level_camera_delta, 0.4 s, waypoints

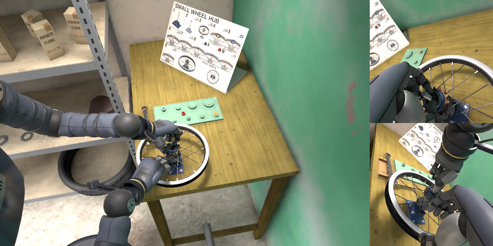R -149 782 434, 13 94 32, 36 -34 87, 40, tips 15 20 124, 21 75 125, 4 74 126, -12 75 122, -27 77 109. L -94 789 543, 11 99 -8, -66 2 -75, 4, tips 17 -32 106, 19 -59 108, 7 -44 71, -10 -40 63, -21 -39 56. Base. Camera 897, -5 77 63, 100 6 0

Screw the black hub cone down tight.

R500500500500501500501t500499500i500500500m500500500r500499500l500500500 L500500500500556499496t503477486i504522483m500500496r500500496l500499497 B500500500
